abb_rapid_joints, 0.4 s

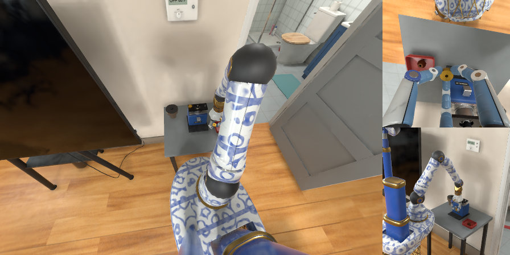R joints 30 24 3 123 -2 33 -81, 395 -171 814, 0 0 -100, 56 83 0, 21, tips 0 -17 146, 16 9 146, -17 10 146. Torso joints 464. Base. Camera 7 127 1476, 53 -19 -83, -34 -94 0
MoveAbsJ [29.8,23.9,3.2,123.1,-2.4,33.1,-81.0], vmax, fine, tool0;
g_MoveTo 20.7;
Set_thumb [0.0,-17.1,146.1];
Set_index [16.0,9.2,145.9];
Set_middle [-16.8,9.6,145.7];
Set_torso [464.0];
Set_base [0.0,0.0,0.0];

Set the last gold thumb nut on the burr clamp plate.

MoveAbsJ [33.2,27.2,13.4,104.9,-7.9,49.0,-117.8], vmax, fine, tool0;
g_MoveTo 6.1;
Set_thumb [0.0,-7.3,141.8];
Set_index [4.2,2.3,139.7];
Set_middle [-5.7,3.3,140.4];
Set_base [-0.1,0.1,0.0];
